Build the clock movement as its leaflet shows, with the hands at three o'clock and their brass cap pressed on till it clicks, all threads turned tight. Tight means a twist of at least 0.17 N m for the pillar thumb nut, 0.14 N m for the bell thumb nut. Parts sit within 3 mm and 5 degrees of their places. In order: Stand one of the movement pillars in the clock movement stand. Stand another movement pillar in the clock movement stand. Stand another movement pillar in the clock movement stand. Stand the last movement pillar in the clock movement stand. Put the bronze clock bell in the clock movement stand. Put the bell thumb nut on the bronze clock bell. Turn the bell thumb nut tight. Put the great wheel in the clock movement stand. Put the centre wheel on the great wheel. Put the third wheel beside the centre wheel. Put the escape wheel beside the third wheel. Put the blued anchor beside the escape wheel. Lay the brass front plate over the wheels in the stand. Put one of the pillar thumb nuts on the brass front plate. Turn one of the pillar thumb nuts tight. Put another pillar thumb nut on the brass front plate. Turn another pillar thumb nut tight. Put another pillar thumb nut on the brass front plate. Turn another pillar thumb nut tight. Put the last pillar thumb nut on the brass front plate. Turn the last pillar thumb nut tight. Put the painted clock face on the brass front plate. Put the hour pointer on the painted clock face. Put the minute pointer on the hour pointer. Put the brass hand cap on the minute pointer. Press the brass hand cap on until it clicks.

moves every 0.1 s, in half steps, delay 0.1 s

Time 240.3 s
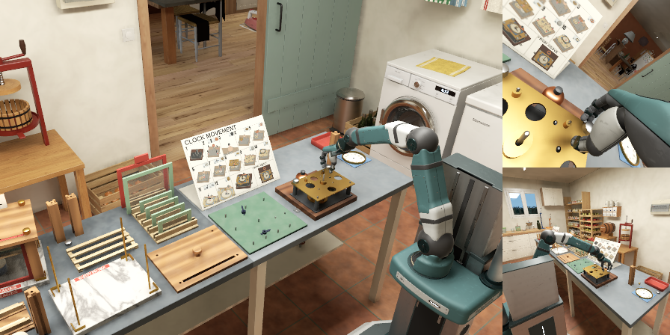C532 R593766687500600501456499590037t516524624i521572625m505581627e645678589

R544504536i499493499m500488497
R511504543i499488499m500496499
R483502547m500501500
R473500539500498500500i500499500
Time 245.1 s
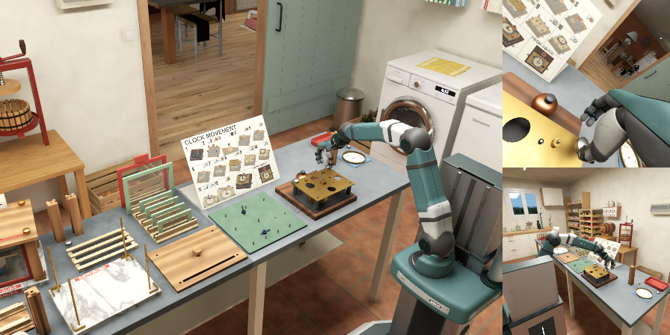C532 R587765691500600500453500588036t507519624i521570625m504570625e642683596

R527500457t507503500
R540496481500506500500t500499500
R550500508498510501500t497498501
R564504525497514499500
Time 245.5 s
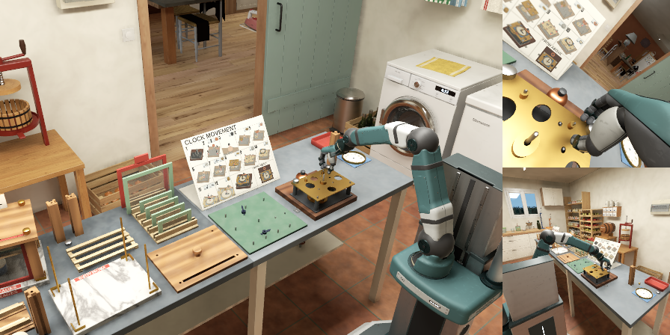C532 R590766684500600501453499588033t517524624i521570625m506575626e645678589

R575502535497514499500m496493499
R550504541497510499500m497484497
R522504553i496488499m499490498
R488502551i498492499m500499500
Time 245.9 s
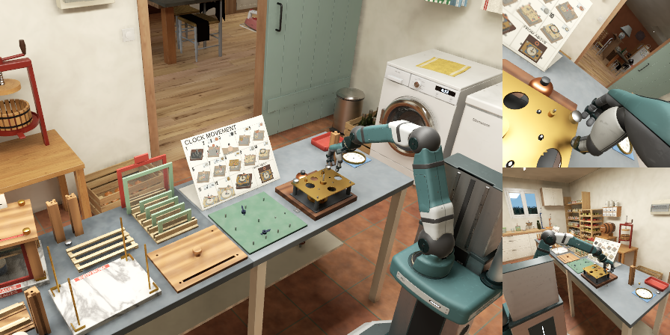C532 R600766691500600500460500592032t515523625i522573626m504569625e647679591

R471500540500498500500i500498500
R464500514500494500500i500501500m501503501
R457500492501492502500
R452500481501492502500i500501500m500501500
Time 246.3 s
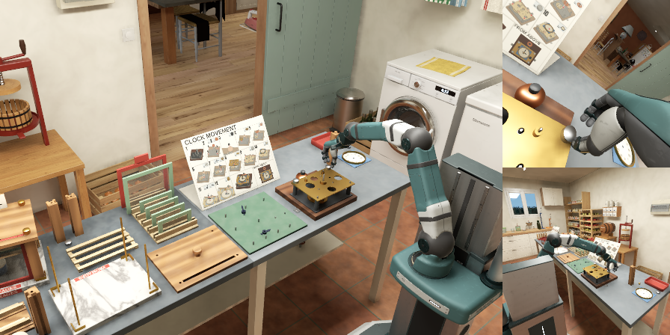C532 R594766697501600499458501591032t511523625i521570625m504570625e644683597

R449500476501490502500t508501500
R463500462500492500500t514503501
R482500447t522507502
R507502448t522514500
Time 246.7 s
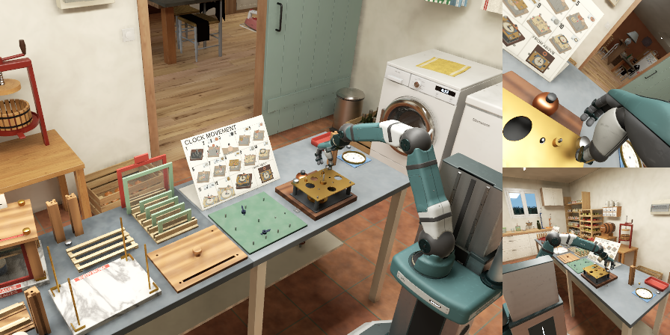C532 R586766691501600500452500588037t508518624i521570625m504570625e642683596

R528500455t506503500
R542498480500506500500t501500500
R550500511500510500500t496498500
R564502525499512498500m499496499
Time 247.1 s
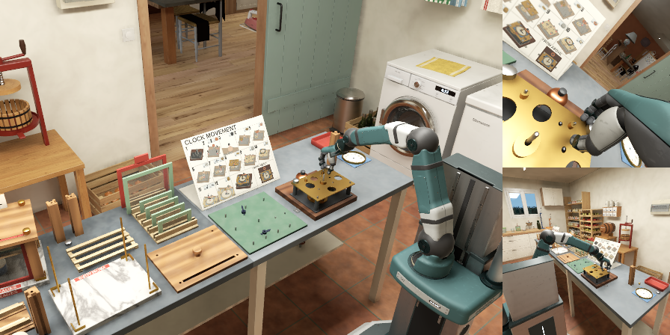C532 R590766684500600501454499589033t518524624i521570625m506575626e645678589

R575502532497514499500t498499500m496492498
R552504540497512499500m498484497
R519504547i496486499m499490498
R476502525500498500500m500499500
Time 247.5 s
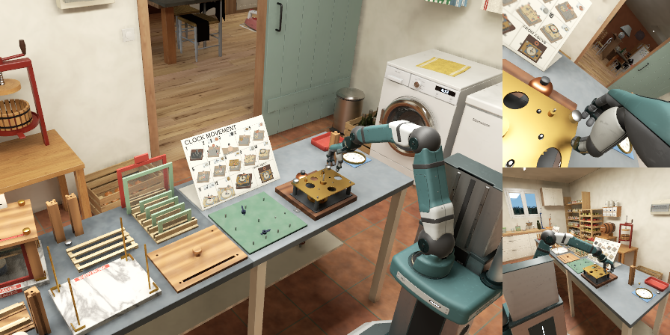C532 R600766691500600500460500592033t516523624i521573626m504569625e647679591

R455500496500492500500i500498500m500502501
R467498486502492499500i500501500
Rm500502500
R497502499500500500500m500501500
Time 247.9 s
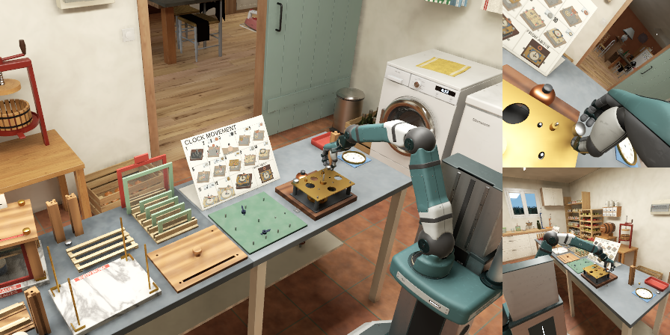C532 R593766692500600500456500590031t516523624i521570625m504569625e645681593

hold
R503498501
R523498509500504500500
R537496521500508500500
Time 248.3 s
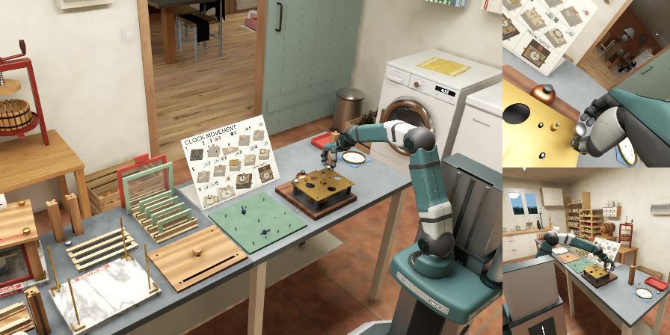C532 R594766692500600500457500590032t516523624i521570625m504570625e644681593

R520496530
R490498533
R467502515500496500500
R458500494500492500500
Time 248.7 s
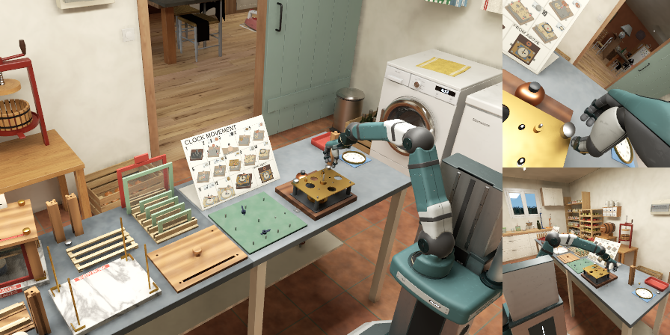C532 R595765698500600500460500591032t515523624i521570625m504570625e645682596

R451498479501490502500
R448500474501490502500t508502501
R464504463
R488510453500496500500t516507501
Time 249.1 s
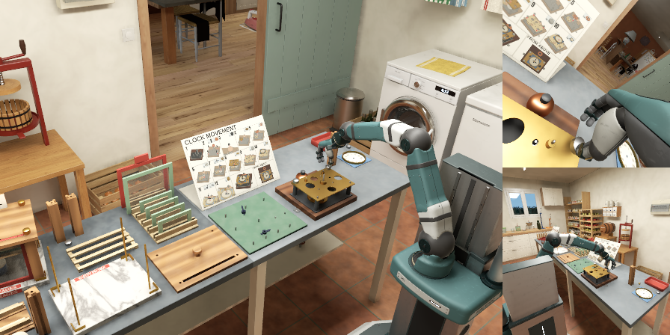C532 R587764694500600500454500589036t508518624i521570625m504570625e642683596

R512504449t507504500
R525498450t500501500
R536500479500506500500
R549500509498510501500t497499500
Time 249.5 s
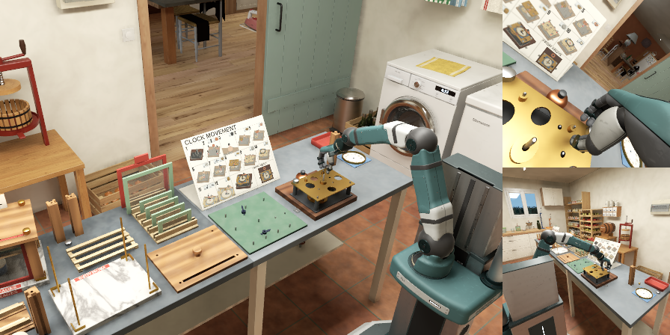C532 R589765684500600501453499588032t517524625i521570625m504572626e644679589

R564502525497514499500
R575502535497514499500m497494499
R554504544497512499500m497484497
R531506559i495498500m499483496
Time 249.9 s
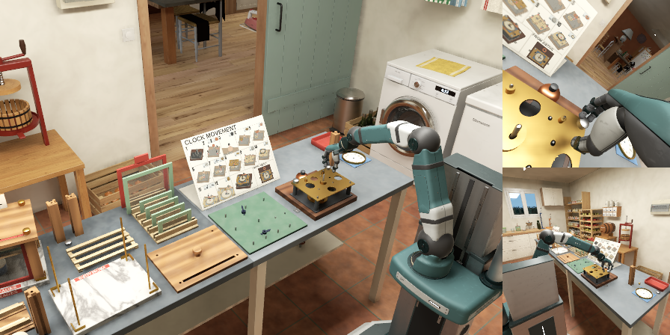C532 R596764687500600501458499591038t515523625i527575626m504578627e647678588

R503512560i497494500m499494499
R476504544500498500500i499498500m500501501
R467498515502494499500m500504501
R457498492500492500500
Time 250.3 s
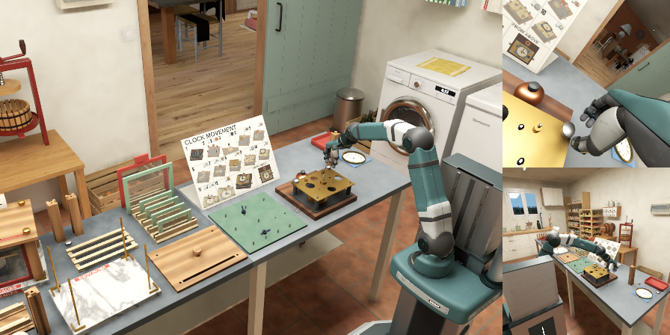C532 R596766698500600500460500592030t515523625i521570626m504568625e645682596

R451500479500490500500
R448500474501490502500t508502500
R463502462501494502500t514504501
R487508451500496500500t517506501
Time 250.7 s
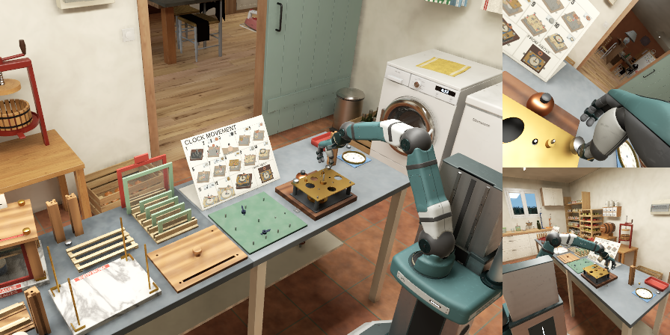C532 R587764694500600500453500588036t504519624i521570626m504570625e642683596

R512506449t510504500
R527498454501502502500t502500500
R537500481500506500500t499499500
R549500509500510500500
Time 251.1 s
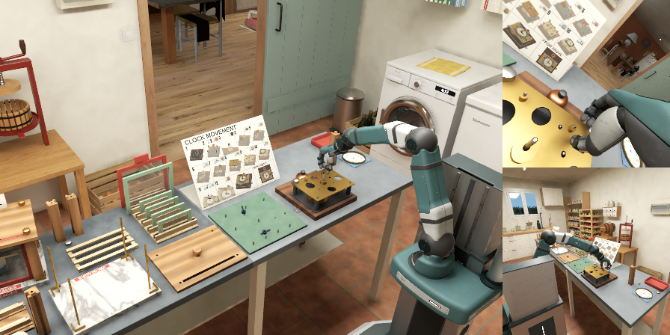C532 R589765684500600501453499588031t518524624i521570626m504572625e644679589

R564502525497514499500
R576502537497516499500m496496500
R565504558t499500500i500501500m493493499
R549504573m490491498
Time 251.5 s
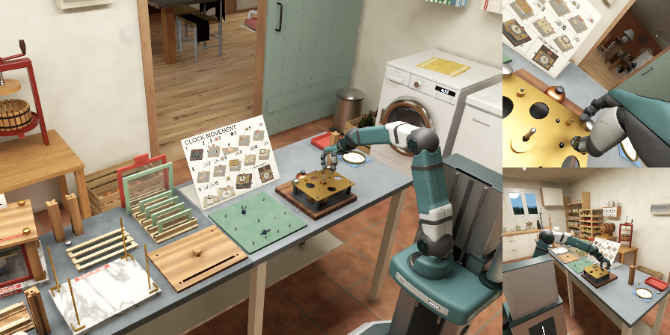C532 R592765685500600501456499590035t516524624i523570626m514578627e646678588

R498506485498498501500t499498500i499501499m492488497 B500500501
R469500449i499500499m499499499
R484494460500496500500i500499500m501503501
Rm505491499
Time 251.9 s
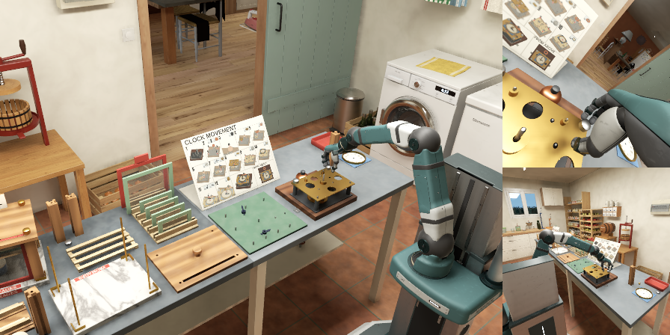C532 R594764685499600502457498590040t515522624i522574625m499581627e646678588

Ri499497500m504487498
R496502493t500501500m503496498
R497492495495498496500t501505499i499496499m503495498
R497484495t501508499i500494499m503494498
